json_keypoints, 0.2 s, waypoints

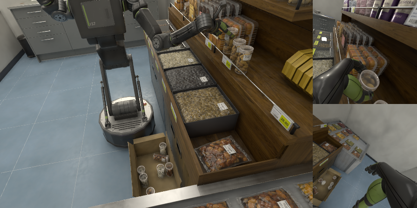R 360 14 1318, 0 0 -100, 100 0 0, 96, tips 15 -12 123, 21 106 124, 4 106 125, -13 107 122, -28 104 102. L 393 680 1039, 9 81 -58, 99 -14 -3, 50, tips 14 -13 125, 25 -79 126, 6 -75 126, -10 -43 57, -22 -42 51. Camera 1291 162 1419, -75 8 -66, 17 98 -8
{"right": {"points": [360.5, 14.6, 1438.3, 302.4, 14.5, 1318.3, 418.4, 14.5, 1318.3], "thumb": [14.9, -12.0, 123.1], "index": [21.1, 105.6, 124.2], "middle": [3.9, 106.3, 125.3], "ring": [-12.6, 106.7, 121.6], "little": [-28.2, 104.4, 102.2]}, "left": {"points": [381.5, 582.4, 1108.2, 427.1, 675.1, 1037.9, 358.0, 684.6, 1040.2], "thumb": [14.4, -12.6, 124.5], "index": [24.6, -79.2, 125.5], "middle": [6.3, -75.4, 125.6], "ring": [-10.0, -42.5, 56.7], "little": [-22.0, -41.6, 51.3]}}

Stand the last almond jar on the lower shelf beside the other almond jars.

{"right": {"points": [360.4, 14.1, 1438.3, 302.5, 14.1, 1318.3, 418.5, 14.1, 1318.4]}, "left": {"points": [380.7, 581.9, 1096.6, 419.2, 675.6, 1026.7, 364.7, 683.1, 1028.3], "thumb": [17.3, -42.5, 118.5], "index": [22.7, -62.7, 122.6], "middle": [5.9, -62.0, 121.8], "ring": [-10.2, -42.7, 57.2], "little": [-21.9, -41.6, 51.4]}}
